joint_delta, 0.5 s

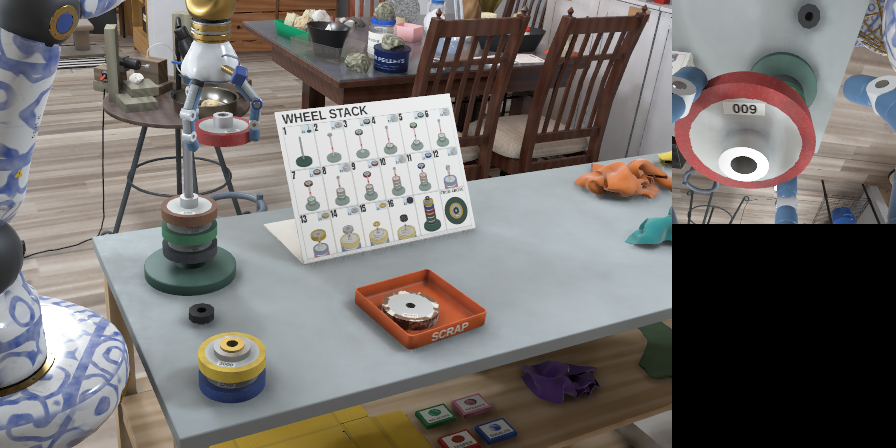R joints 16 16 77 91 -16 86 -122, 328 290 314, 0 0 -100, -100 -7 0, 104, tips 0 -65 146, 47 27 147, -51 32 146. Torso joints 533. Base. Camera 477 -881 732, 4 90 -44, 100 -2 6

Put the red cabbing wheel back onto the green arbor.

R331528482454479530597485t500505500i500500500m505494500 B500500500
